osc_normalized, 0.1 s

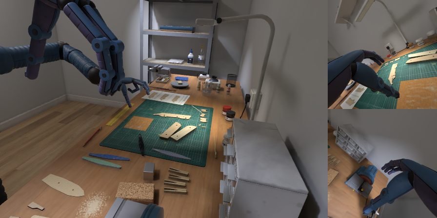R 854 -118 417, 0 0 -100, 100 0 0, 116, tips 15 -27 139, 23 111 142, 6 111 142, -11 111 137. L 679 566 118, 59 9 -81, -70 -45 -56, 99, tips 15 14 143, 24 -100 143, 6 -100 142, -9 -31 70. Camera 1058 -362 499, -23 89 -40, 96 27 4

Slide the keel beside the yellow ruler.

[0.000, 0.000, 0.000, 0.000, 0.000, 0.000, -1.00, 0.000, 0.000, 0.000, 0.000, 0.000, 0.000, 0.000, 0.000, 0.000, 0.000, 0.000, 0.000, 0.047, 0.030, -0.009, -0.039, 0.042, 0.093, -0.69, 0.000, -0.007, 0.001, -0.002, 0.014, 0.001, 0.000, 0.017, 0.000, 0.000, 0.000, 0.000]
